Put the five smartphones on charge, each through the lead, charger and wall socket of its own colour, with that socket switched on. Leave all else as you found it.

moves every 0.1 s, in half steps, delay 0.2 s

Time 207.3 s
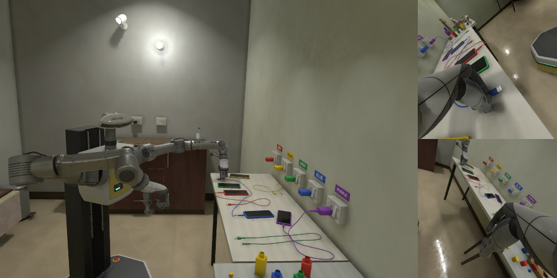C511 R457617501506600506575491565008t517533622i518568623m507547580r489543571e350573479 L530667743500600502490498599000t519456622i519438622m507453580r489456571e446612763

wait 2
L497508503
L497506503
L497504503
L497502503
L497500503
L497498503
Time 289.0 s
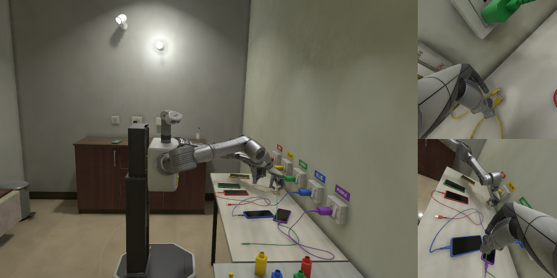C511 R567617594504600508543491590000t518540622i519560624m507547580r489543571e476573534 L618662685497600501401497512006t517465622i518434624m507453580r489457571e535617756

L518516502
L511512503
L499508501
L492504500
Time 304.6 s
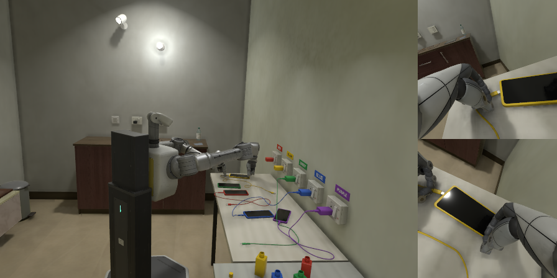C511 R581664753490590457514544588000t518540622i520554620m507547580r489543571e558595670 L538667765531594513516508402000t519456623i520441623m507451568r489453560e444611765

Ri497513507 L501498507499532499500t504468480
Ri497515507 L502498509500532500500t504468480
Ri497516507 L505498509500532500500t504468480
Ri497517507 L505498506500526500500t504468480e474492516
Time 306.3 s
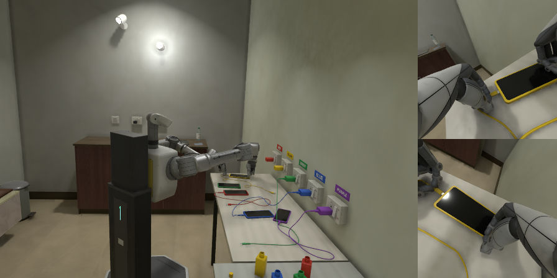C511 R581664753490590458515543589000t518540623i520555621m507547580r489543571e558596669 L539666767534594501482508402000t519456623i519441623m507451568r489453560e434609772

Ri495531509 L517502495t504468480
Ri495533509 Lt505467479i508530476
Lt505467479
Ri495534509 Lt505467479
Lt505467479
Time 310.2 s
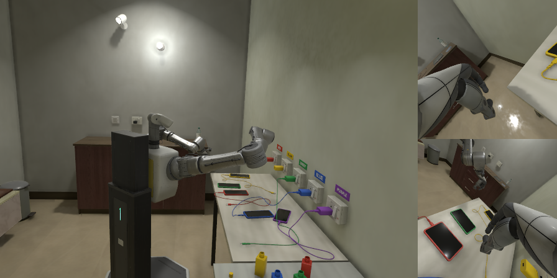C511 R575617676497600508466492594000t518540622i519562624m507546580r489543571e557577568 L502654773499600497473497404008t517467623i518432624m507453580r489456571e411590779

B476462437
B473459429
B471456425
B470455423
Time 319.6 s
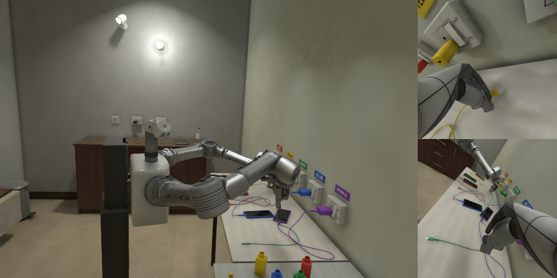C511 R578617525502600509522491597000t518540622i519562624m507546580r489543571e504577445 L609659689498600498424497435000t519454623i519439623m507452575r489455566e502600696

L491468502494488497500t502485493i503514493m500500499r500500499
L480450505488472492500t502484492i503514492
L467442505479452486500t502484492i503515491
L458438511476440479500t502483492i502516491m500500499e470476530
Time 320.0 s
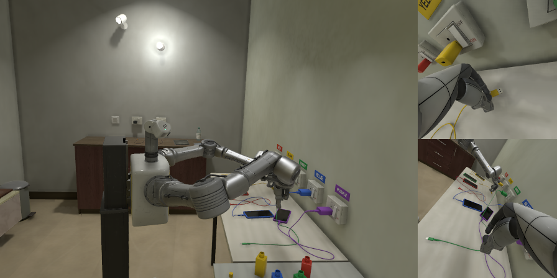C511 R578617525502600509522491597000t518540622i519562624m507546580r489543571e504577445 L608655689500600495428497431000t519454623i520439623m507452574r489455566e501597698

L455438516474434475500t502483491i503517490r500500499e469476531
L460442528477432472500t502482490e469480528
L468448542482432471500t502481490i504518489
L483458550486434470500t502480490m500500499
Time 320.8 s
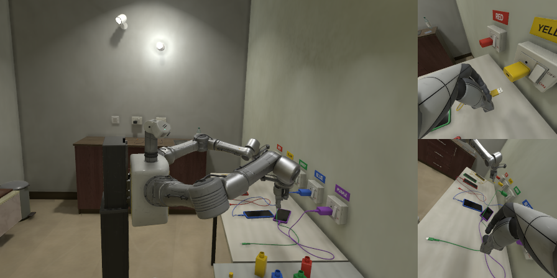C511 R578617525502600509522491597000t518540622i519562624m507546580r489543571e504577445 L600634701549587490506486401000t519454623i519439623m507452572r489455564e492593707

Lt503477487i504522486m500500499
Lt503477486i504523485
Lt503476486
Lt503475485i505524484r500500499
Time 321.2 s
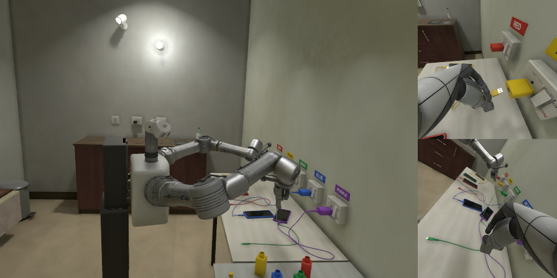C511 R578617525502600509522491597000t518540622i519562624m507546580r489543571e504577445 L603632703556583498519485403000t519454623i519439623m507452571r489455563e494593705

Lt503475485m500500499
Lt503474485i505525483
Lt504473484
Lt504472483i506525482
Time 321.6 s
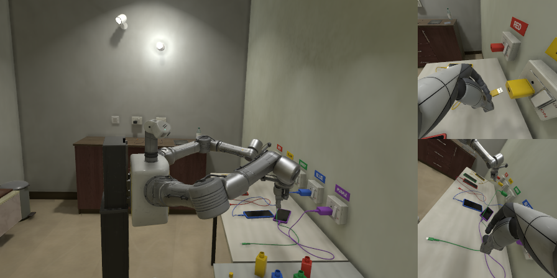C511 R578617525502600509522491597000t518540622i519562624m507546580r489543571e504577445 L603632703556583498519485403000t519454623i519439623m507452570r489455563e494593705

Lt504472482i506526481r500499499
Lt504471482i506527481m500499499
Lt504471481i506527480
Lt504470481
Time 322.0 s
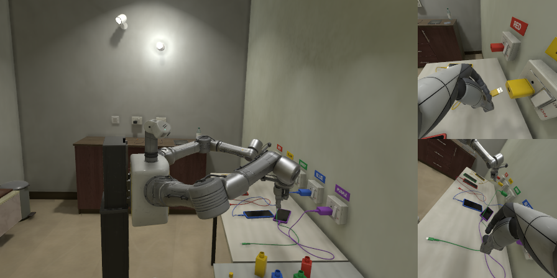C511 R578617525502600509522491597000t518540622i519562624m507546580r489543571e504577445 L603632703556583498519485403000t519454623i519439623m507452570r489454562e494593705

Lt504469481i506528479
Lt504469480i506529478m500500499
Lt505468479i507529477r499500499
Lt505468479i507530477
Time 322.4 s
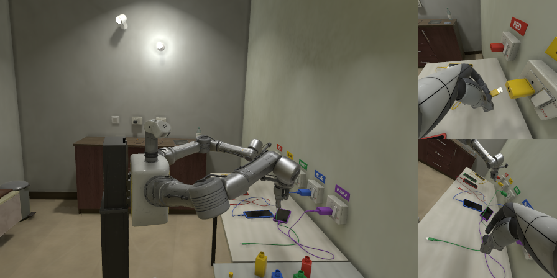C511 R578617525502600509522491597000t518540622i519562624m507546580r489543571e504577445 L603633703556583498519485403000t519454623i519439623m507451569r489454562e494593705

L501496501t505467478i507530476
L508496500499502501500t505467478
L514496501497504503500t505467478
L513496502497506503500t504468478m500500499
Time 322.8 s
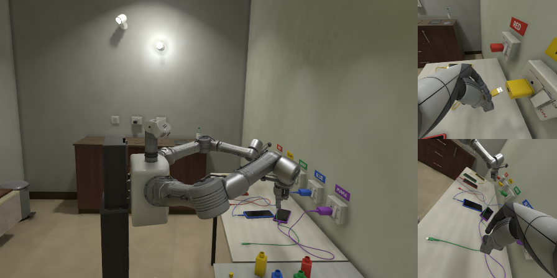C511 R578617525502600509522491597000t518540622i519562624m507546580r489543571e504577445 L604632703555583497519484403000t519453623i519439623m507451568r488454561e495593704

L508496503t504468478
L503496503t504468478
L501498501t504468478
L501498501t504468478
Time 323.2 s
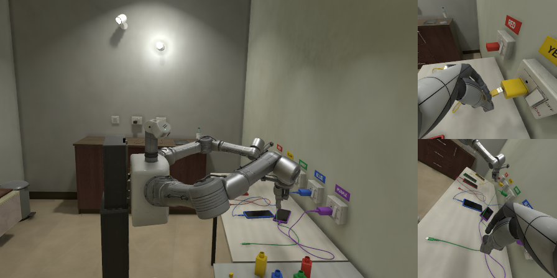C511 R578617525502600509522491597000t518540622i519562624m507546580r489543571e504577445 L606632703554584495516483403000t519453623i519439623m507452567r488454561e496593702

Lt504468478
L499500499t504468478
L499502499t504468478
L499502499t504468478
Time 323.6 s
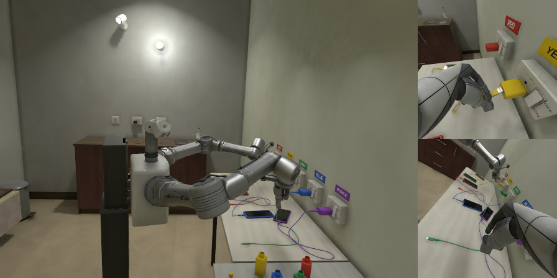C511 R578617525502600509522491597000t518540622i519562624m507546580r489543571e504577445 L607632703554584495516483403000t519453623i519439623m507452567r488454561e497594702

L499500499498502504500t504468478e508496490
L500494503499508517500t504468478e517484477
L501486507501514528500t504468478
L502484509500516533500t504468478
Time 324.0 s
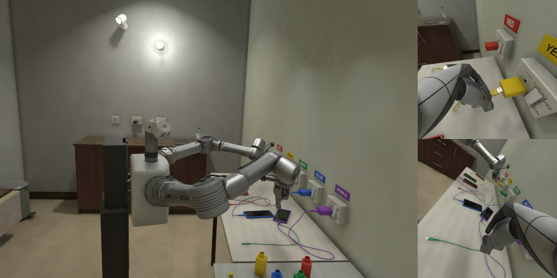C511 R578617525502600509522491597000t518540622i519562624m507546580r489543571e504577445 L607632703550587493515484402000t519453623i519439623m507452567r488454561e498592700

L503486506499514528500t504468478
L500490503499508517500t504468478
Lt504468478
L497498503t504468478
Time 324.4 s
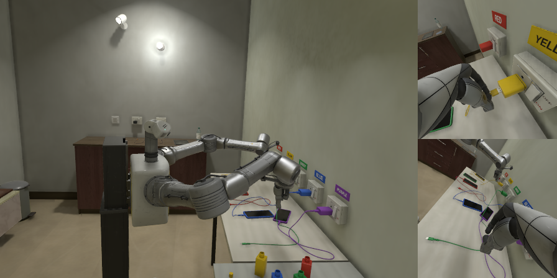C511 R578617525502600509522491597000t518540622i519562624m507546580r489543571e504577445 L607630704531594489508485401000t519453623i519439623m507452567r488454561e504589692

Lt504468478
Lt504468478
L500500503501504499500t504468478
L503500503t504468478
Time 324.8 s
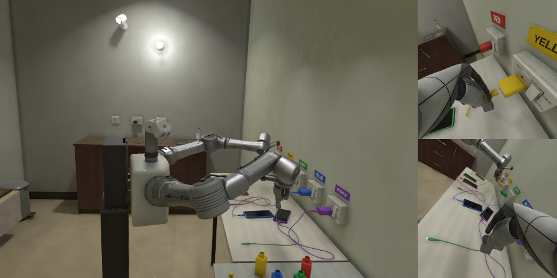C511 R578617525502600509522491597000t518540622i519562624m507546580r489543571e504577445 L607630704531595489508486401000t519454623i519439623m507452567r488454561e504589692

L508500503t504468478
L513500502t504468478
L513500502t504468478
L514500501t504468478
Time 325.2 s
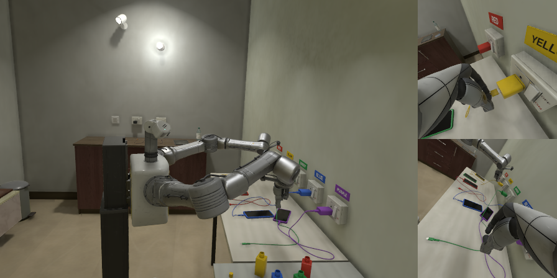C511 R578617525502600509522491597000t518540622i519562624m507546580r489543571e504577445 L608630705531595489507486401000t519454622i519439623m507452567r488454561e505589691

L514502501t504468478
L510500502t505467478i507530477
L510500502499502499500t505467478
Lt505467478
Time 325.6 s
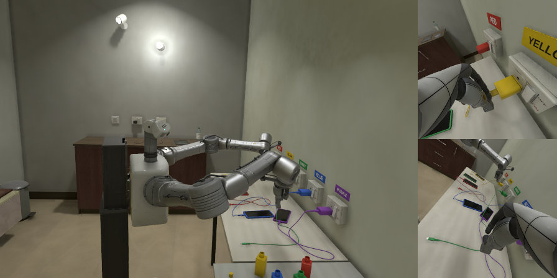C511 R578617525502600509522491597000t518540622i519562624m507546580r489543571e504577445 L610630705531595489507486401000t519454622i519439623m507452567r488454561e507590688

Lt505467478
Lt505467478
Rt500498500i500501500 L507500502t503477487i505521487
Rt499494500i499505500 L501500501t501494498i501506498
Rt499492500i499507500 L496498501t500501500i500499500
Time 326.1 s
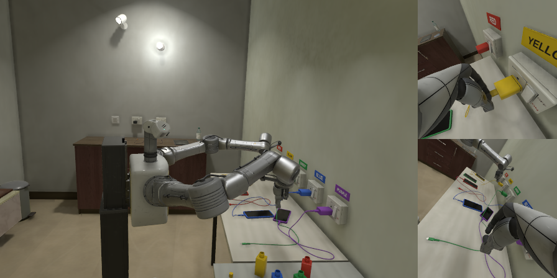C511 R578617525502600509522491597000t518540622i519562624m507546580r489543571e505577445 L610630705531595488506486401000t519454622i519439623m507452567r488454561e507590688

L494498500500500500500
L492496500t500501500i500499500
L487486501t500501500i500498500
Ri500500499 L479474503t499504500i499496500
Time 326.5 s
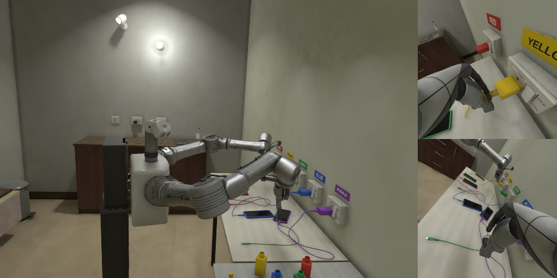C511 R579617525502600509522491597009t517533622i518569624m507547580r489543571e504577445 L610630704531594489506486401000t519455623i519438623m507452567r488454561e506589690

L467458505500504500500t499510500i499493500m500501505r500502504
L457454506501512501500t498512499i499491500m500501506r501502507e464470535
L442468504503534506500i499494500m499500507r501502507
L429486502504556507500t499505500i499498500m499500507r500501506
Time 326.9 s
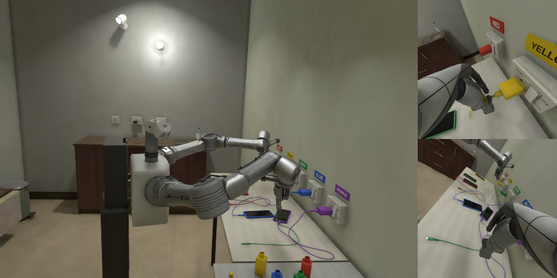C511 R578617525502600509522491597009t517532622i518569623m507547580r489543571e504577445 L605624705531595488504486401003t518462623i518432623m507452570r489455563e500585696

L418496502507570507500i500501500m500500506
L414494500510576508500m500500502r500500502
L412492498510578508500m500500502e400492566
L412492498510578505500e402492556
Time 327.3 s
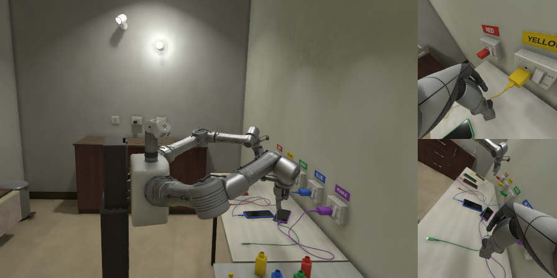C511 R578617525502600509522491597009t517532622i518569623m507547580r489543571e504577445 L589621705520597483465491407012t516469622i518428623m507453579r489457570e480583713

L412494498510576502500e401496549
L412494498510576502500
L411492497510578499500
L411494497510578499500
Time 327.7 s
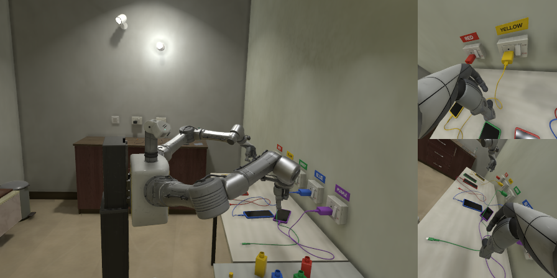C511 R578617525502600509522491597009t517532622i518569623m507547580r489543571e504577445 L571620704508598484421496439012t516469622i518429623m507453580r489456571e458581724

L411492497510578496500
L411492497509578495500
L411492497507576493500
L411492497506576492500
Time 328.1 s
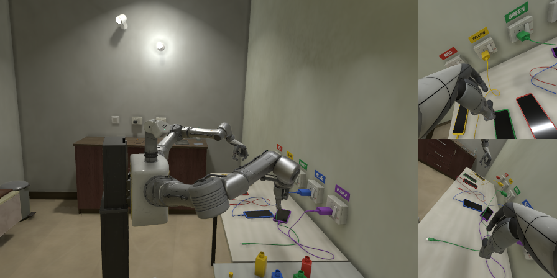C511 R578617525502600509522491597009t517532622i518569623m507547580r489543571e504577445 L552618703502600491400501491012t516469622i518429623m507453580r489456571e437581729

L411492497506578492500
L415494499503574492500
L428494498502562493500
L448494499500548494500
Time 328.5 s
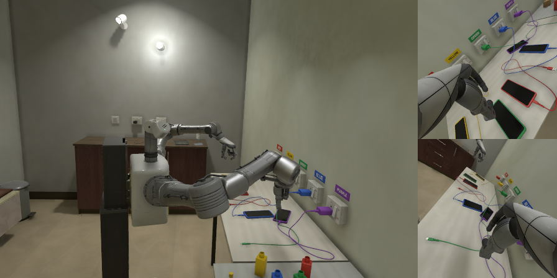C511 R578617526502600509522491597009t517532622i518569623m507547580r489543571e504577445 L534617703505600495411506545012t516469622i518429623m507453580r489456571e422580729

L472496499499526499500
hold
hold
hold
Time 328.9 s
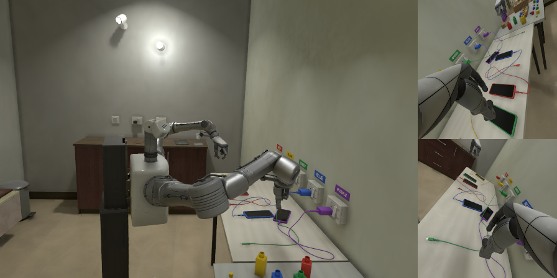C511 R578617526502600509522491597009t517532622i518569623m507547580r489543571e505577445 L524617702507600494427509568012t516469622i518429623m507453580r489456571e418579728

hold
hold
L497498500
R497500497
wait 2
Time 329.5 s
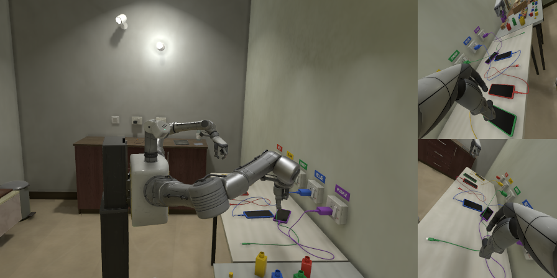C511 R578617526502600509522491597009t517532622i518569623m507547580r489543571e504577445 L525617703506600494427509568012t516469622i518429623m507453580r489456571e419579728

hold
B499504503
B495512511
R497496503 B490524521
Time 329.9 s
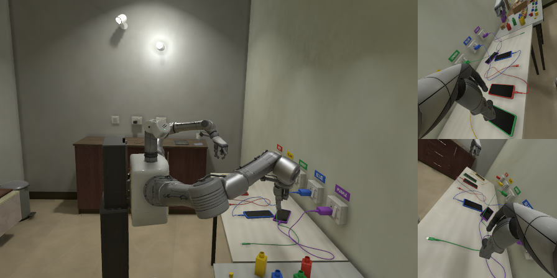C511 R578617526502600509522491597009t517532622i518569623m507547580r489543571e504577445 L524617703506600494427508568012t516469622i518429623m507453580r489456571e418579729

B485535530
B482545538
B478552545
B475557550
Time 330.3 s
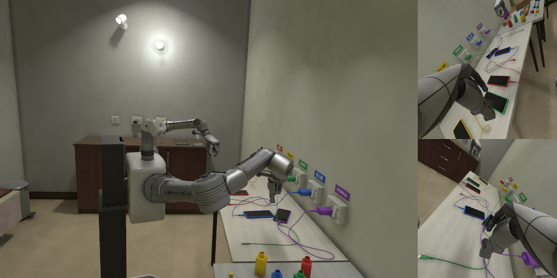C511 R572617550501600509514491599009t517532622i518569623m507547580r489543571e505577464 L503617722507600495421508561012t516469622i518429623m507453580r489456571e395579739

B474559553
B474560554
B475558552
B476555549
